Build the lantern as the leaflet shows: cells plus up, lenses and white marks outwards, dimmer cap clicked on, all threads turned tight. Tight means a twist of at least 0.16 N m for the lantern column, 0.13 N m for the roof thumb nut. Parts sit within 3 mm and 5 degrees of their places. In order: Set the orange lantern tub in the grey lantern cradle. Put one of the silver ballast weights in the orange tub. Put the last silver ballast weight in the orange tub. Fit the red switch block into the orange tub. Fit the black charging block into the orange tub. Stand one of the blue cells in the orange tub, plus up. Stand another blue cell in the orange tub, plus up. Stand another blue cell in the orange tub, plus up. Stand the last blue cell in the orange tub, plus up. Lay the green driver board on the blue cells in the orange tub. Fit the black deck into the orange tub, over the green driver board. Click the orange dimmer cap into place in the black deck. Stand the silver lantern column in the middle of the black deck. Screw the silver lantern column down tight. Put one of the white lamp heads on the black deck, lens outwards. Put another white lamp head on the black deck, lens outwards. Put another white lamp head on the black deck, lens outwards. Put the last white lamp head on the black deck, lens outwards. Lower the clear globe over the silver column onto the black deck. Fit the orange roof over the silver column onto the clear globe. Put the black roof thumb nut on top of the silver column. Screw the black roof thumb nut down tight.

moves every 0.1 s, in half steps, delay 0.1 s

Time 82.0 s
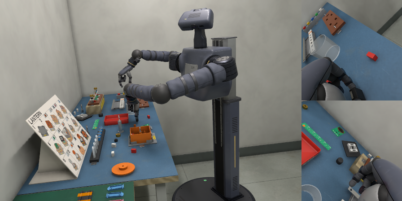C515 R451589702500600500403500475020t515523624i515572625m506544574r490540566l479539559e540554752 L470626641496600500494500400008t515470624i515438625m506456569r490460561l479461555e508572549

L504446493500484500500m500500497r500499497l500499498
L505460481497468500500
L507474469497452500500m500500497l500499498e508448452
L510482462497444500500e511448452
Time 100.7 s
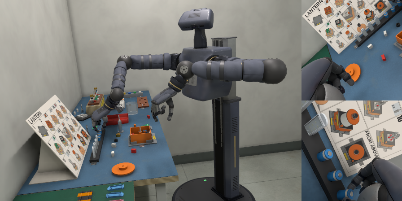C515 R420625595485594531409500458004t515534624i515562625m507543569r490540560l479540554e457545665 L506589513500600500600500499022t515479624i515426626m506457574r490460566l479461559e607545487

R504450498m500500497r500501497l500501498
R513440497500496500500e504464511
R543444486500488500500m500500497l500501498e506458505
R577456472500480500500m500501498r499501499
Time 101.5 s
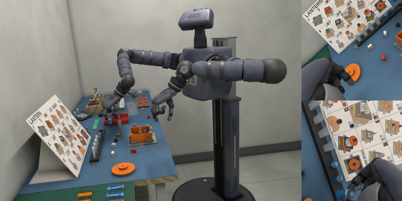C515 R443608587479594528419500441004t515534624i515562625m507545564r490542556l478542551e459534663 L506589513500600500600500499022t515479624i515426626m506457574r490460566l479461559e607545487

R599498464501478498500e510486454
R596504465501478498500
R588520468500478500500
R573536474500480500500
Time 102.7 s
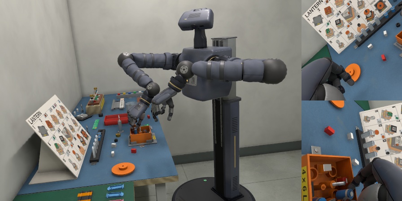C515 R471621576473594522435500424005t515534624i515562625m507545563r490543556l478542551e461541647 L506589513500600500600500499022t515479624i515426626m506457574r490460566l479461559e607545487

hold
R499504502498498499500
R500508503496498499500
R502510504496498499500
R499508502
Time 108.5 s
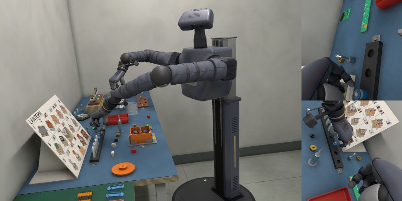C515 R446589645500600500435500424014t515527624i516568625m506543574r490540566l478539560e493546737 L421626585478594474576500435018t515476624i515430625m506457574r490460567l479461559e509550537

L500504500
L500500500
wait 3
L500500500t500492500i500508500
L500502500t500489500i500511500
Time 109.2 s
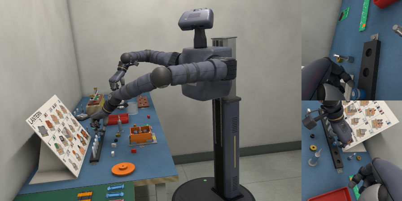C515 R446589645500600500435500424014t515527624i516568625m506543574r490540566l478539560e493546737 L421627585478594474576500435018t515476624i515430625m506457574r490460567l479461559e509551538

Lt500489500i501511500
Lt500498499i500503499r500500499
Lt501495498i501506497m500500498r500500497l500499499
Lt501490497i501510496m500500497l500500497
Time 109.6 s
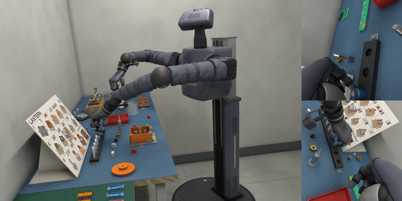C515 R446589645500600500435500424014t515527624i516568625m506543574r490540566l478539560e493546737 L421627585478594474576500435006t515469624i516439625m506457574r490460566l479461559e509551538

Lm500500497r500500497l501500497
Lt501490497i501508498m500500497r500500497l501500497
L502492501t501490497i501509498m500500497r500500497
L502484501m500500497r500500497l500500498
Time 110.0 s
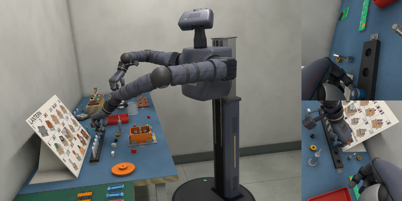C515 R446589645500600500435500424014t515527624i516568625m506543574r490540566l478539560e493546737 L421627585478594474576500435004t515467624i516439625m506456570r491460562l479461556e509551538

L500474500m500500497r500500497l500500498
L500466500e501476498
L504450498i502510497m500500497r500499497l500499498e506462492
L515438494e512454482
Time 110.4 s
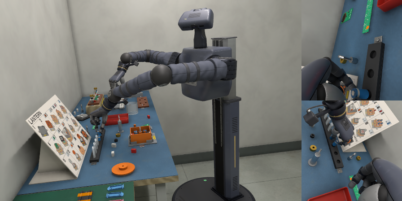C515 R446589645500600500435500424014t515527624i516568625m506543574r490540566l478539560e493546737 L421621586478594474576500435004t515467624i515439625m506456567r491460559l479461553e510545536

L546444481m500500497r499499498
L576458467
L593472459m500499498r499499499l500499499
L598482459
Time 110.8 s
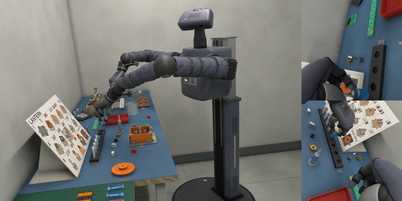C515 R446589645500600500435500424014t515527624i516568625m506543574r490540566l478539560e493546737 L433610581478594474576500435004t515467624i516439625m507456564r490459557l479460552e518535524

L600488460e561470431
L600492460r500498499l500499500e563476435
L600498460e565490437
L597506460e567496441
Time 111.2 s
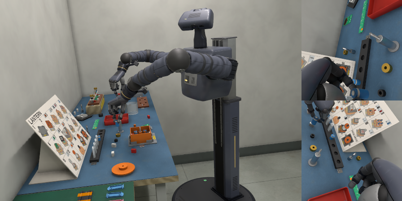C515 R446589645500600500435500424014t515527624i516568625m506543574r490540566l478539560e493546737 L454607572477594474576501435005t515467624i516439625m507455563r490457556l478458551e532530509

L590522462
L574538470
L544550484
L515554494
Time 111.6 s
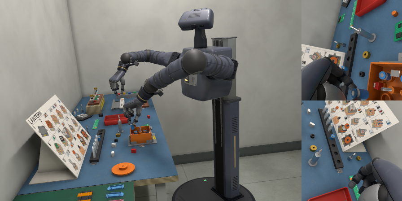C515 R446589645500600500435500424014t515527624i516568625m506543574r490540566l478539560e493546737 L471613565478594474576501435005t515467624i516440625m507455563r490457556l478458551e541536500

L503544500
L499530502
L500514500
L500504500
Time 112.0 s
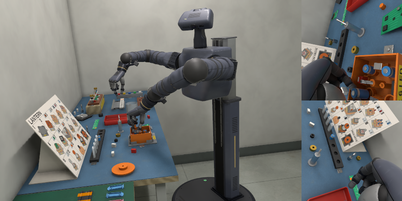C515 R446589645500600500435500424014t515527624i516568625m506543574r490540566l478539560e493546737 L472621564478594474576500435005t515467624i516440625m507455563r490457556l478458551e540541499

hold
hold
L500500500t502491497
L503504500503502503500
L503506500506502502500
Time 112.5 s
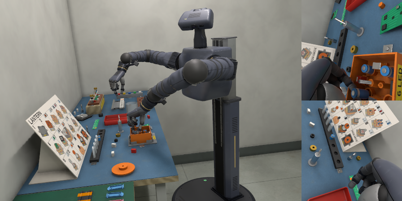C515 R446589645500600500435500424014t515527624i516568625m506543574r490540566l478539560e493546737 L472621564478594474576500435005t515467624i516439625m507455563r490457556l478458551e540541499

L500506500
L496506499502500501500
L496506499
hold
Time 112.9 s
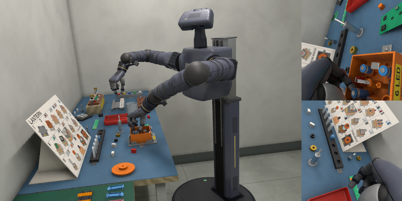C515 R446589645500600500435500424014t515527624i516568625m506543574r490540566l478539560e493546737 L472623564477595477576503435005t516467624i516440625m507455563r490457556l478458551e541544498

L501504498
L503504500
L502506501
L500506500
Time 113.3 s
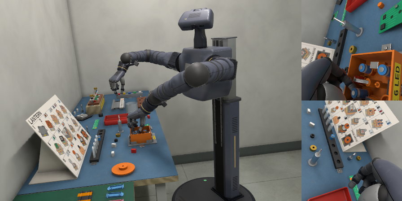C515 R446589645500600500435500424014t515527624i516568625m506543574r490540566l478539560e493546737 L472624564477594477576503435005t516467624i516440625m507455563r490457556l478458551e541545498

L500504500
hold
hold
hold
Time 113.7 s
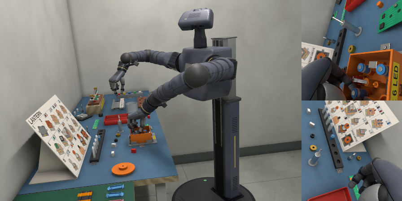C515 R446589645500600500435500424014t515527624i516568625m506543574r490540566l478539560e493546737 L472625564477594477576503435005t516467624i516440625m507455563r490457556l478458551e541545498

hold
L502500501
hold
hold
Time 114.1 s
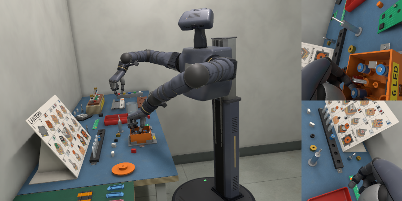C515 R446589645500600500435500424014t515527624i516568625m506543574r490540566l478539560e493546737 L472625564477594477576503435005t516467624i516440625m507455563r490457556l478458551e541545498

hold
L500502500t501496499i501505498
Lt501500500i500501500
Lt500501500i500498500
L502498501t500502500i500497500
